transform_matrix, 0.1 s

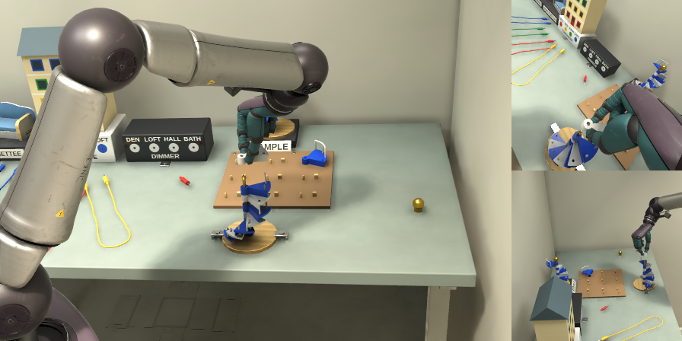R 541 112 983, -21 11 -97, 26 96 5, 0, tips 15 35 124, 16 56 126, 7 44 66, -10 42 59, -21 40 53. Base. Camera -50 -759 1549, 50 71 -50, 79 -61 -8
matrix: -0.943 0.258 -0.212 0.541 0.239 0.965 0.111 0.112 0.233 0.054 -0.971 0.983; gripper: 0.000; thumb: 0.015 0.035 0.124; index: 0.016 0.056 0.126; middle: 0.007 0.044 0.066; ring: -0.010 0.042 0.059; little: -0.021 0.040 0.053
base: 0.000 0.000 0.000

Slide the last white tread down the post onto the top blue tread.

matrix: -0.926 0.319 -0.202 0.541 0.316 0.948 0.044 0.113 0.205 -0.023 -0.978 0.968; thumb: 0.016 0.040 0.123; index: 0.017 0.052 0.124; little: -0.021 0.040 0.054
